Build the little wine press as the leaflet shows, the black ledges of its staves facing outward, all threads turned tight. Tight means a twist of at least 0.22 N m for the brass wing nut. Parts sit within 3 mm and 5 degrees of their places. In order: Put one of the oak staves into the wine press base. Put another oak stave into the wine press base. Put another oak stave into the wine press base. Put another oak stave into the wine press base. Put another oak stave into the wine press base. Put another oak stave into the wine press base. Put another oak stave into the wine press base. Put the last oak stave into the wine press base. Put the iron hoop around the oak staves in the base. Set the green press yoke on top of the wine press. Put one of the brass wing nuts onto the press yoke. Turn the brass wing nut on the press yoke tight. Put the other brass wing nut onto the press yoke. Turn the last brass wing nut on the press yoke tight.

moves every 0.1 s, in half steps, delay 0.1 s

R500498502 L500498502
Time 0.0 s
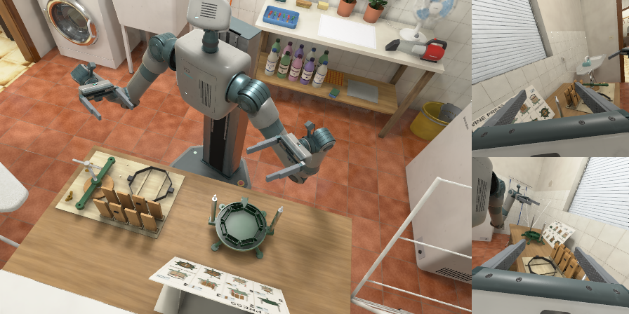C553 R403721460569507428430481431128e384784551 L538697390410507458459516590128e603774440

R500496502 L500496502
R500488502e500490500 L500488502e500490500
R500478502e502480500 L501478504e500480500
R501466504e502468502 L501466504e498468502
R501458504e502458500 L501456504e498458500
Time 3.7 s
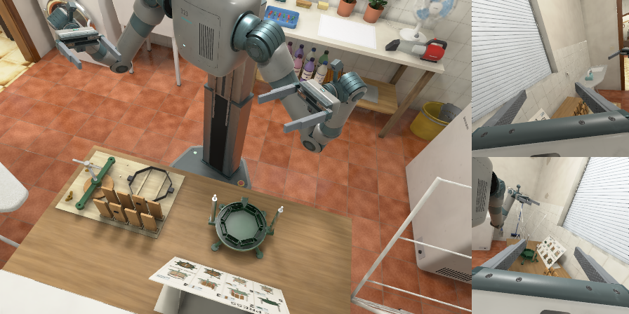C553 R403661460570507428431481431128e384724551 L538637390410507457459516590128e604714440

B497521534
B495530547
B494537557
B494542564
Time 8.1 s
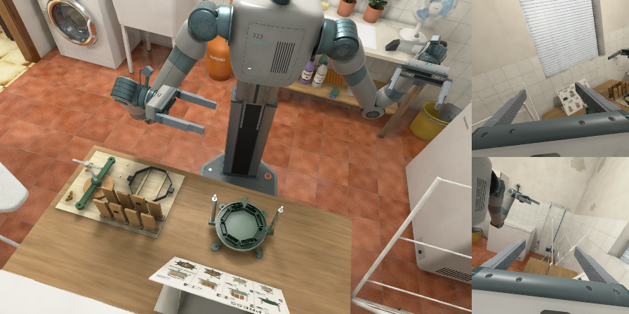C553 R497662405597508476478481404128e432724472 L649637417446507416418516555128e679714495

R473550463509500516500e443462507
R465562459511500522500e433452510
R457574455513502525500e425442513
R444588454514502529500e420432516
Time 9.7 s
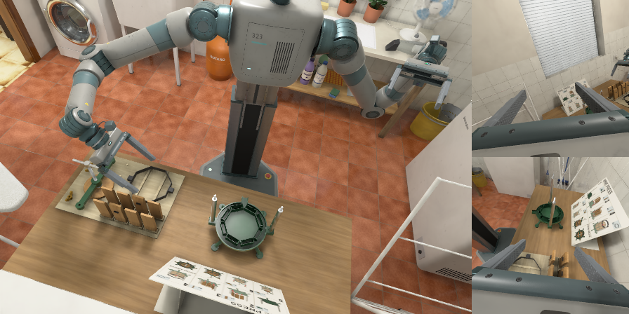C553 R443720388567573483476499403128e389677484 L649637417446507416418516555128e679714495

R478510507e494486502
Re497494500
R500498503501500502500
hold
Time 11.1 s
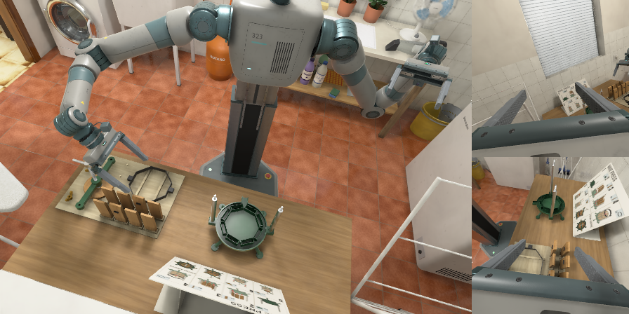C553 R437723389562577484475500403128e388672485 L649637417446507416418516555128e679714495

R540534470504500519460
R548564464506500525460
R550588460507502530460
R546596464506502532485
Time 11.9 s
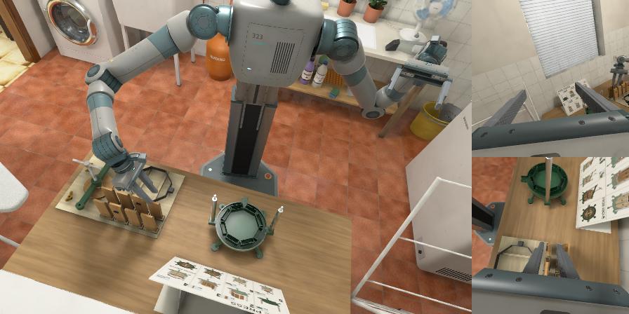C553 R450745379539592489474500403034e398687467 L649637417446507416418516555128e679714495

hold
hold
hold
R500524503
R500548503
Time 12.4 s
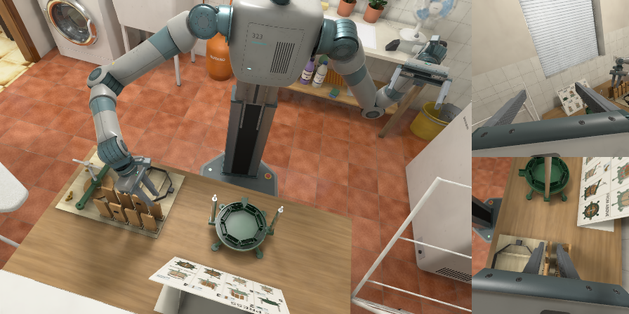C553 R450747379536593490474500403034e399688466 L649637417446507416418516555128e679714495

R501562504
R500556503500500500500
R500536503
R500516503
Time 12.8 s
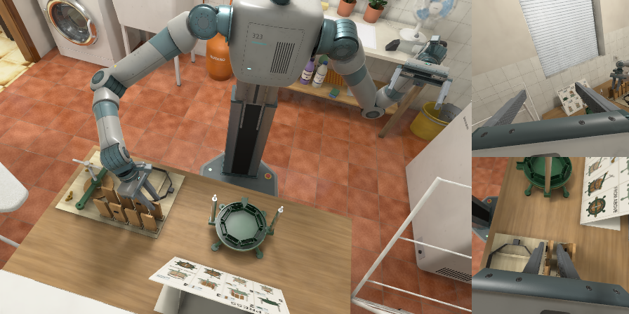C553 R450757379537593490474500403034e401691467 L649637417446507416418516555128e679714495

hold
hold
R501498502500500500466
hold
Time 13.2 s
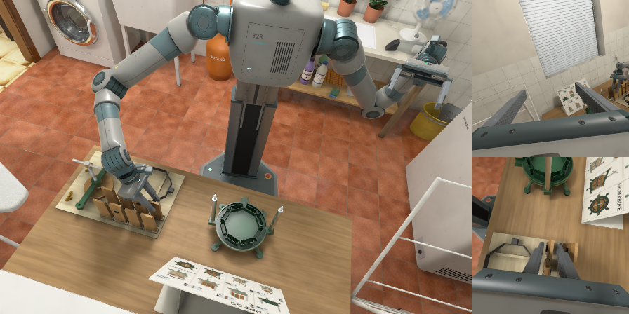C553 R450759379536593490474500403034e401692467 L649637417446507416418516555128e679714495

hold
hold
R500494503
R500476503
R501452502500498500500
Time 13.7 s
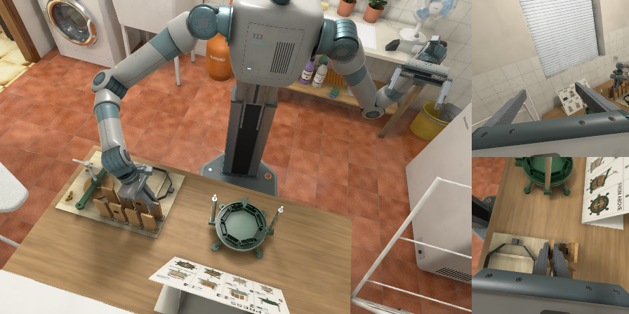C553 R450759379536593490474500403011e401692467 L649637417446507416418516555128e679714495

R507434500500484500500e497484480
R515426497500470500500
R526428491500458500500
R534434485500454500500
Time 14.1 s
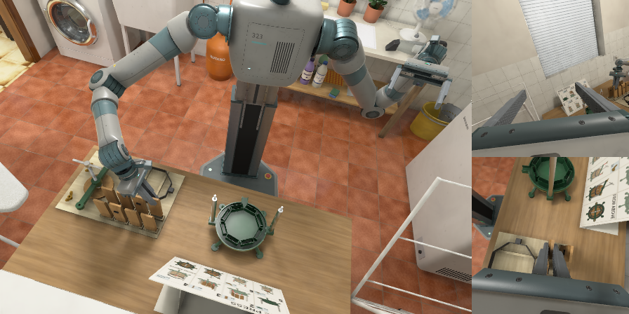C553 R451751379537593492479500402011e400689464 L649637417446507416418516555128e679714495

R544440482500454500500
R549444482500454500500
R550446480500454500500
R553450478500452500500
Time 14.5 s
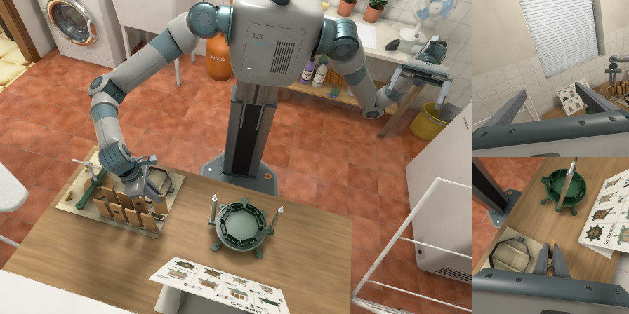C553 R458738375537593504510500401011e404687452 L649637417446507416418516555128e679714495

R556452479500452500500
R558456477500452500500e537468416
R558458477500454500500e531450418
R558460477500454500500e528436417
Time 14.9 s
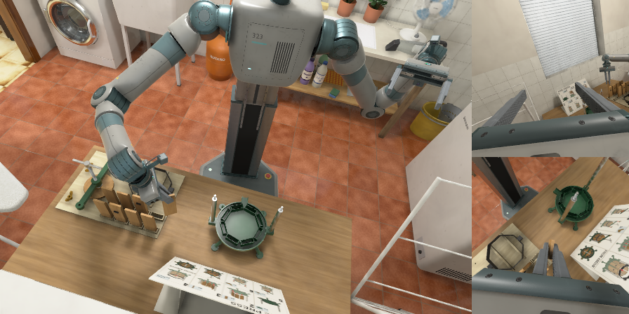C553 R468730371535593515539500408011e411684437 L649637417446507416418516555128e679714495

R561462478500454500500e532436422
R561466478499454498500e538436423
R561468478499454498500e545436422
R561470478500454500500e553444427
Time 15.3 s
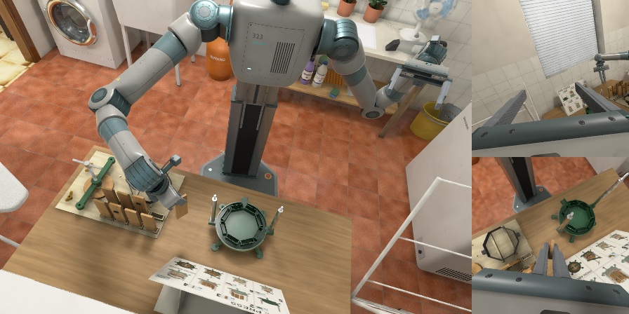C553 R479724367529593525564501423011e417673423 L649637417446507416418516555128e679714495

R563474478498454501500e560448429
R566478481498454501500e566452431
R567482483499454498500e569450435
R568486485500454500500e575454437
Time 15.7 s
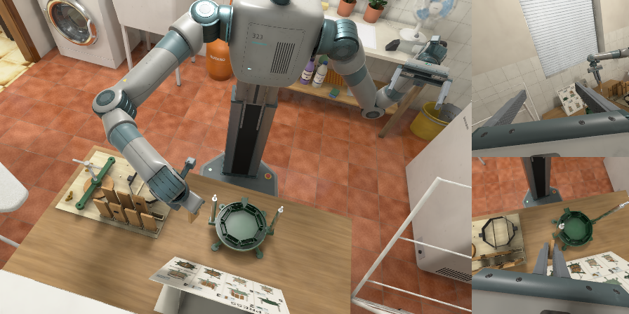C553 R490719362520593532583501445011e427663410 L649637417446507416418516555128e679714495

R569494486499452498500e576458444
R569502489498452501500e583464447
R566514496499454498500
R562524504500454500500
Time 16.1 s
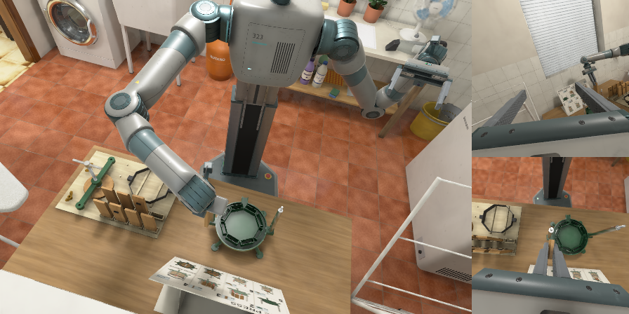C553 R503718359510593536596500472011e440655400 L650637417446507416418516555128e679714495

R554538513500454500500
R545546521500454500500
R531556529499454498500
R522560533499456498500
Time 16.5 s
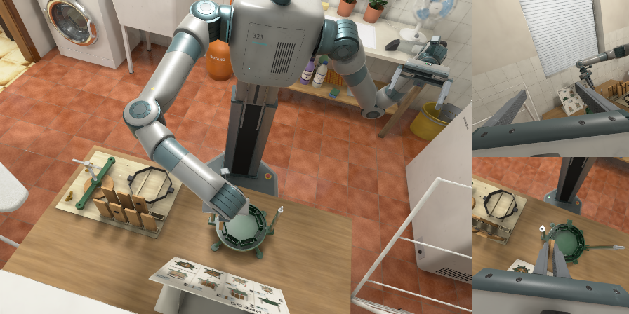C553 R513724361499592538600501501011e453657395 L650637417446507416418516555128e679714495

R510564527497464500500
R504562519500476500500
R500542510500488500500
hold
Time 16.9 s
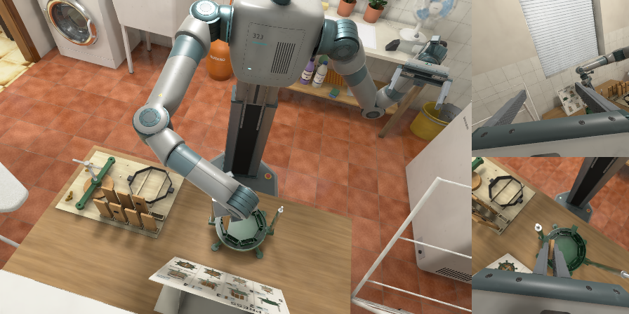C553 R517736365491593536597500524011e457662395 L650637417446507416418516555128e679714495

hold
hold
hold
hold
R497498502
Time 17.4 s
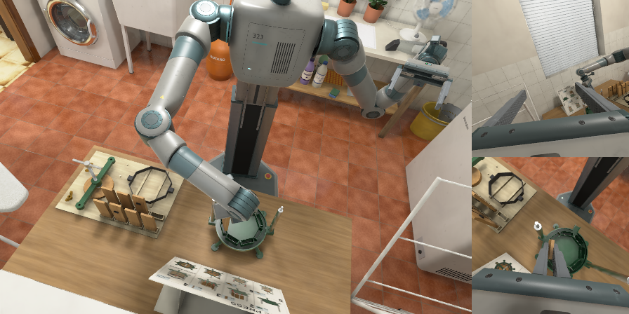C553 R516739366490593536597500525011e458664395 L650637417446507416418516555128e679714495

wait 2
R495508504
R494520505
R495532504
R497536502
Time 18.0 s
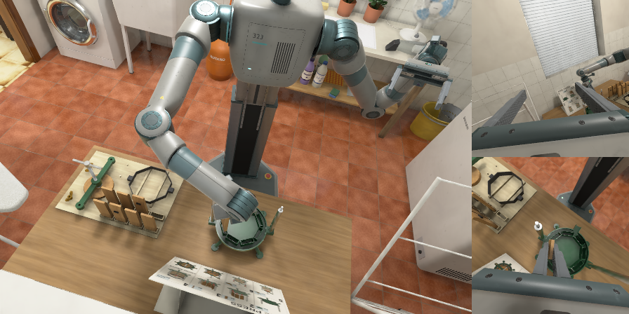C553 R516741366490593536597500525011e458665395 L650637417446507416418516555128e679714495

R498538501
R498534504
R497522502
R497508502500500500515
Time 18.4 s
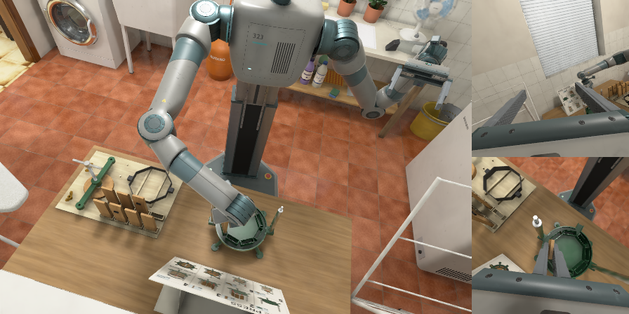C553 R516748366491593536597500525011e459668396 L650637417446507416418516555128e679714495

hold
hold
R500498503
R500496503
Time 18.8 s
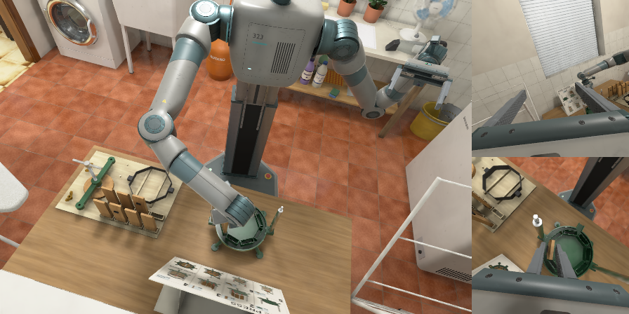C553 R516748366491593537597500525026e459669396 L649637417446507416418516555128e679714495

R500476503
R498454501499502498500
R496434491499512498500
R490428483500524500500
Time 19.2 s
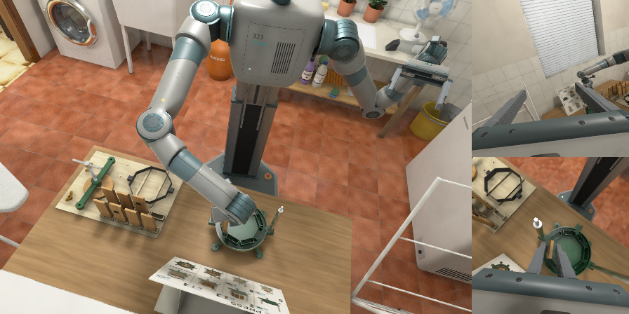C553 R516743366491593536597500525026e458667396 L650637417446507416418516555128e679714495

R478428477500536500500
R469430475500542500500
R456438480500544500500
R445444486500546500508
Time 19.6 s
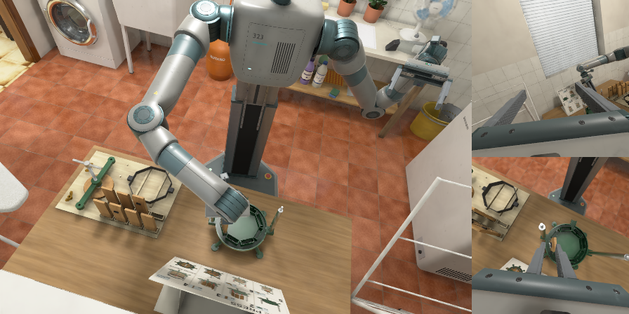C553 R513732362498593537600500506026e453661396 L650637417446507416418516555128e679714495

R435454496500546500500
R428462503500546500500
R425472510502546499500
R423480514502546499500
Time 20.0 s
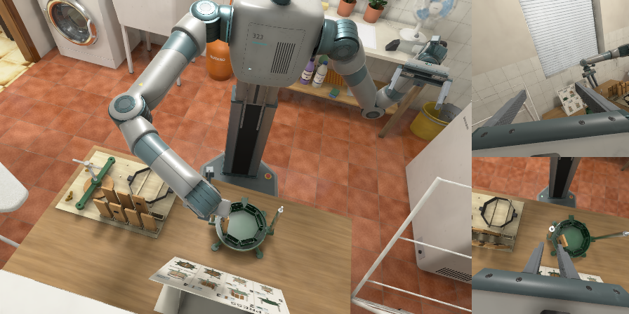C553 R501723360510593536597500474034e441657400 L649637417446507416418516555128e679714495

R423488520502546499500
R422494522500546500500
R423498524500546500500
R423502527500544500500
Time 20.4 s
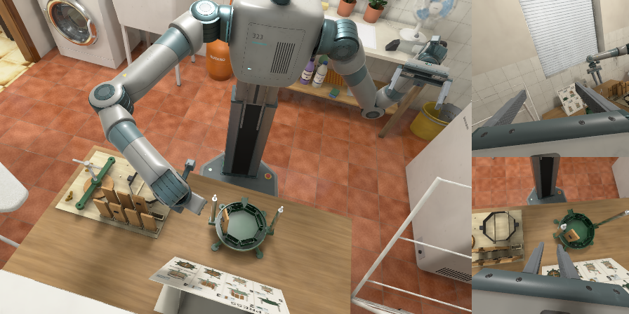C553 R487721363520593532585500448034e425657409 L649637417446507416418516555128e679714495

R425506526500544500500
R426510527500546500500
R426512527500546500500
R427516529502546499500
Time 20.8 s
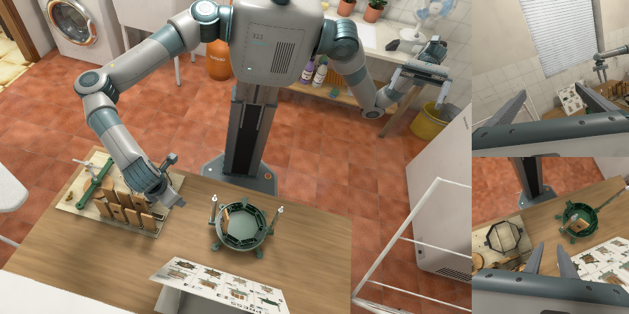C553 R475722367527593526570500428034e412657421 L649637417446507416418516555128e679714495

R427518529502546499500
R428522530500546500500
R428524530500544500500
R430526529500544500500
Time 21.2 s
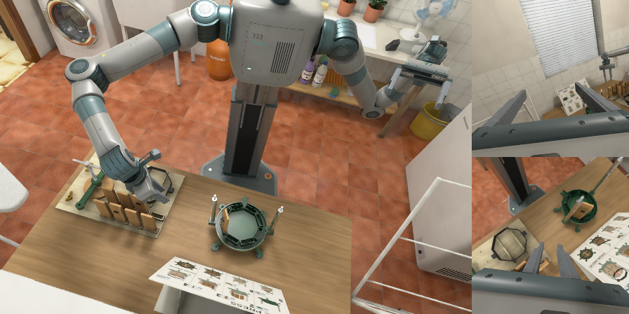C553 R461726372534593516543500410034e401657435 L649637417446507416418516555128e679714495

R431528528500546500500
R433532530500546500500
R434536531500546500500
R437540529500546500500
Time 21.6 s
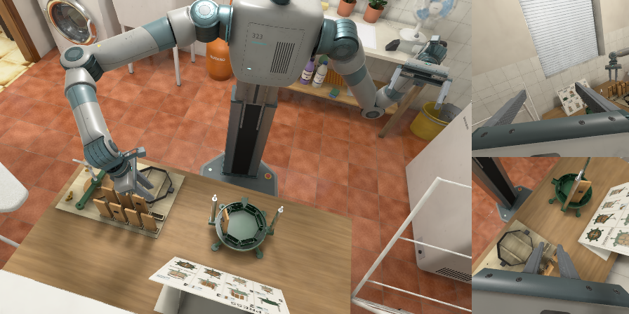C553 R448732377537593506516500401034e393657449 L649637417446507416418516555128e679714495

R439546528500546500500
R445550526500544500500
R455556520500542500500e485494543
R468556514500538500500
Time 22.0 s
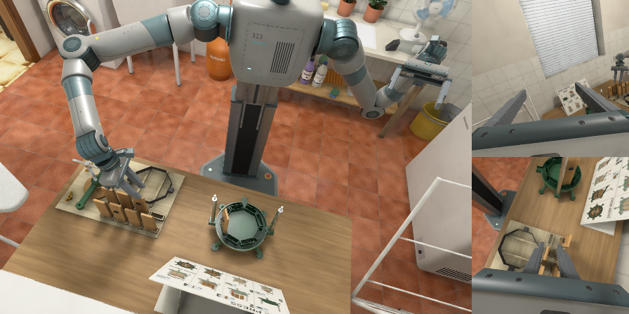C553 R437741382538593496488500401034e388656462 L649637417446507416418516555128e679714495

R483538507498526501500
hold
hold
R501500502
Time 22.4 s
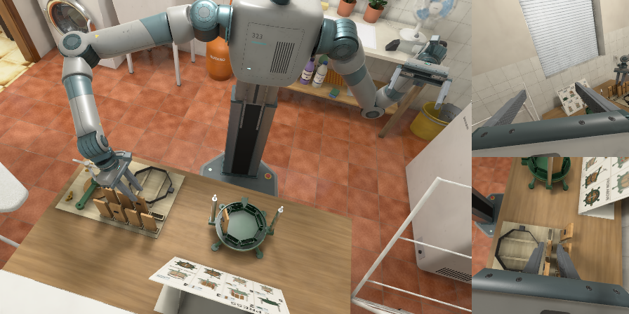C553 R434747383536593490473500404034e386656466 L649637417446507416418516555128e679714495

hold
R501502502
R501522502
R503546500
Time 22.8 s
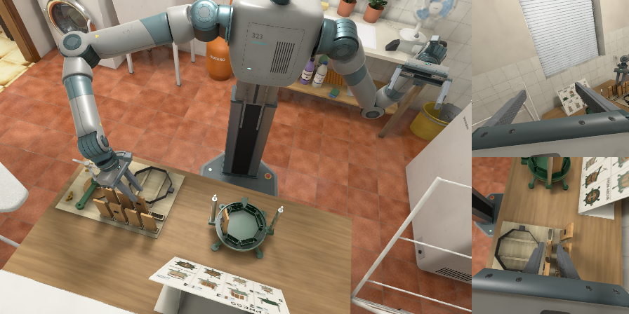C553 R434748383536593490473500404034e386656466 L649637417446507416418516555128e679714495

R504560499
R503558500500498500500
R503538500
hold
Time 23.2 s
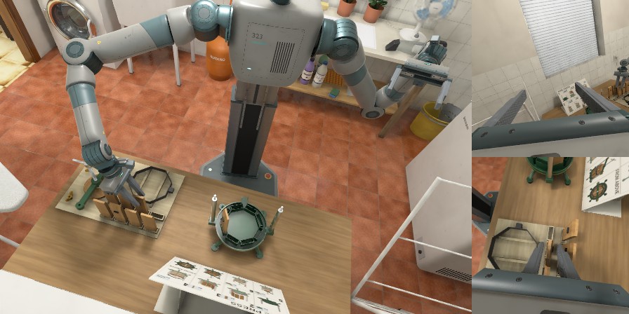C553 R435758383536593490474500403034e388660464 L649637417446507416418516555128e679714495

hold
hold
R500498503500500500466
hold
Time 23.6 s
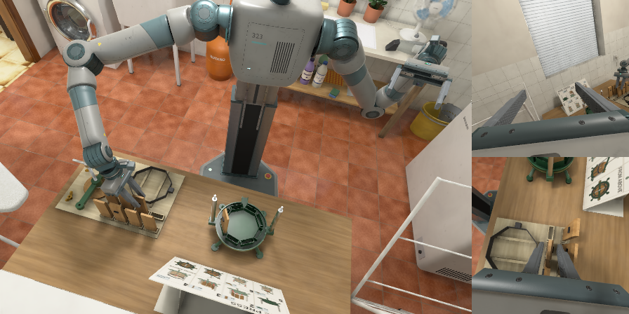C553 R435759383536593490474500403034e388661463 L649637417446507416418516555128e679714495

hold
R501498502
R501486502
R501464502
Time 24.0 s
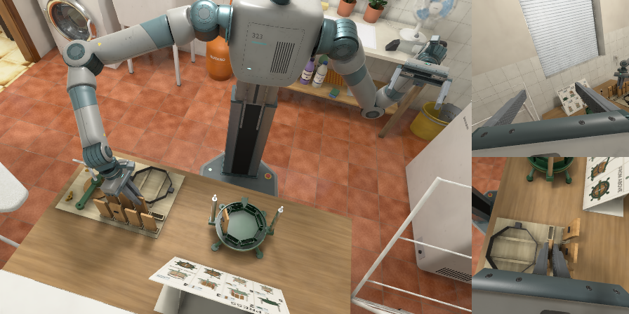C553 R435759383536593491474500403011e388661463 L649637417446507416418516555128e679714495

R504436499500502500500
R512410496500504500500
R529398486500506500500
R550394473500508500500
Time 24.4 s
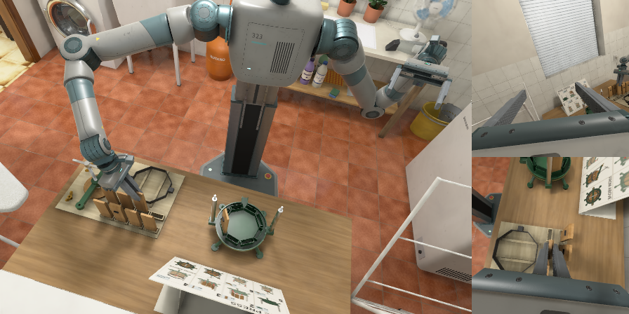C553 R436748382536593490473500404011e387658465 L649637417446507416418516555128e679714495

R570404461500508500500
R586416452500508500500
R597430446500508500500e525500429
R604444446500508500500e534504418
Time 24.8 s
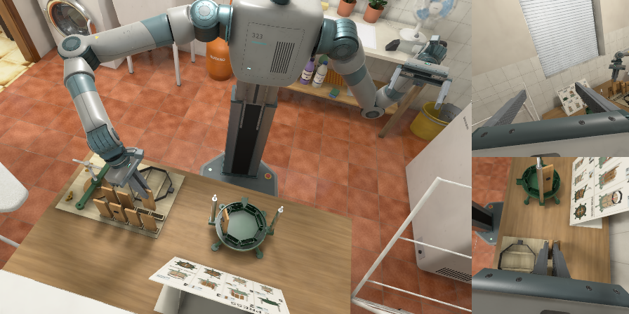C553 R449731375535593488468500405011e388655460 L649637417446507416418516555128e679714495

R611454446500508500500e539506414
R614462446499508498500e546510411
R616470445499508498500
R617478446499508498500
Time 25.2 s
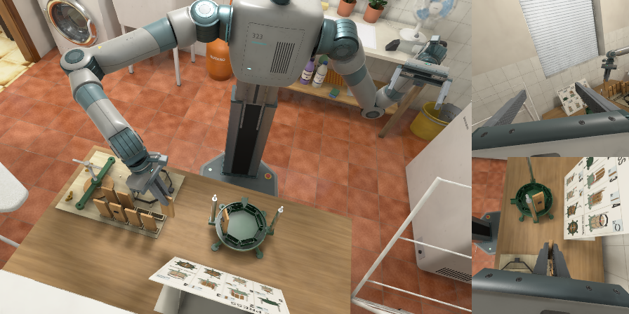C553 R468723364534593487463500407011e395656445 L649637417446507416418516555128e679714495

R618486448499508498500
R620492451499508498500
R623498454500508500500
R624502459498510501500
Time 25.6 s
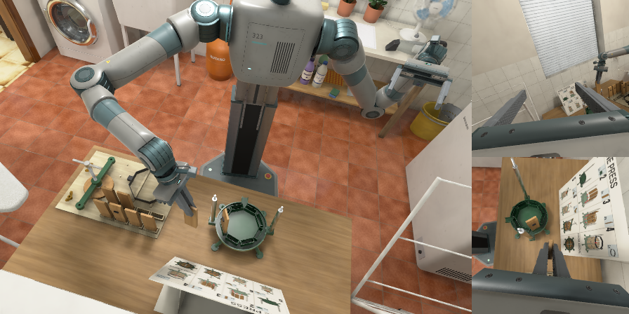C553 R490722355534593485459501409011e406659428 L649637417446507416418516555128e678714495

R623512464498510501500e586516422
R623522474499508498500e585518430
R617536491499508498500e580526444
R609552514499508498500e572544462
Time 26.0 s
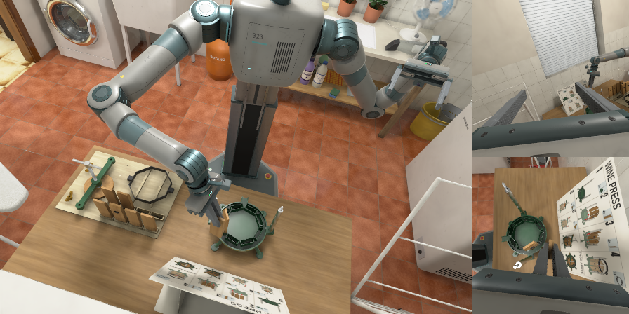C553 R512725348533593483454501411011e421662414 L650637417446507416418516555128e678714495

R583562528499508498500e553548481
R548568532
R519554523
R504530512
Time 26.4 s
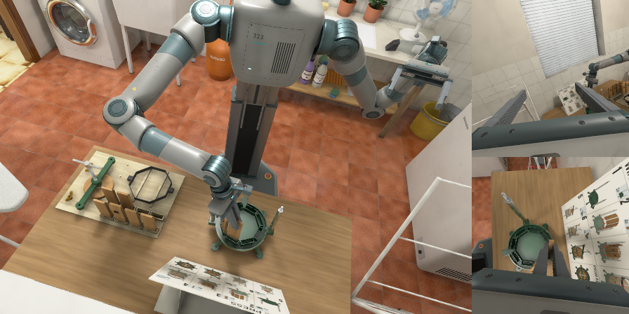C553 R526736352532593482450500413011e432669409 L650637417446507416418516555128e679714495

R499510506
hold
hold
hold
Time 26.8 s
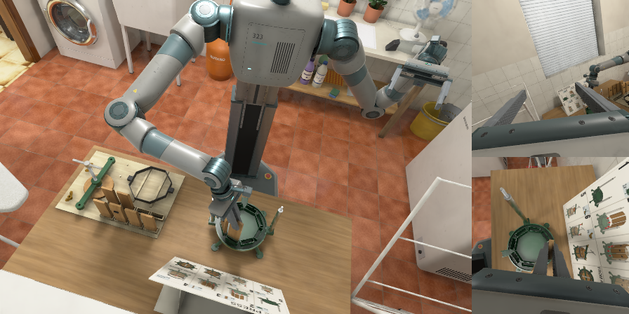C553 R526739353533593482450501413011e432672410 L649637417446507416418516555128e679714495

R498508504498502501500
R496520505
R496532505
R497536502498500501500
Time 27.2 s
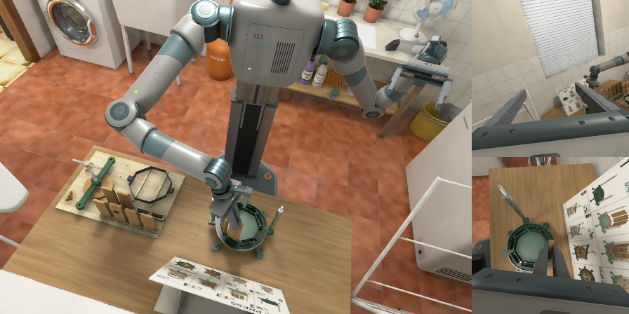C553 R526741353532593481449500414011e432673410 L650637417446507416418516555128e679714495

R497538502
R497534502
R497522502
R498510501500500500515
